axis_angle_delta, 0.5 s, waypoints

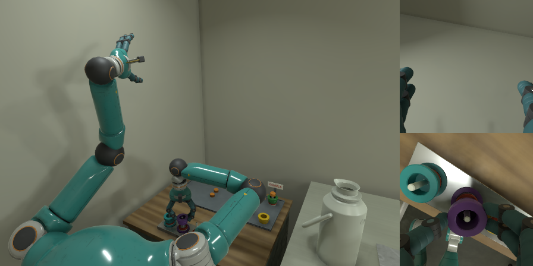R 458 -116 82, 0 0 -100, 21 -98 0, 40, tips 0 -29 145, 12 27 146, -12 29 146. L 461 10 731, 100 2 8, 8 -12 -99, 126, tips 0 75 145, 12 -74 147, -12 -74 147. Base. Camera -383 -354 756, 93 16 -33, 15 -99 -5

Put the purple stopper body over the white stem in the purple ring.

right position: 0.0 0.0 -2.5; rotation: 0.11 0.99 0.13 0.1; gripper: 2.5; thumb: 0.0 3.1 -1.3; index: 0.0 -2.4 -0.8; middle: 0.0 -2.5 -0.8
left position: 0.0 0.0 0.0
base: 0.0 0.0 0.0
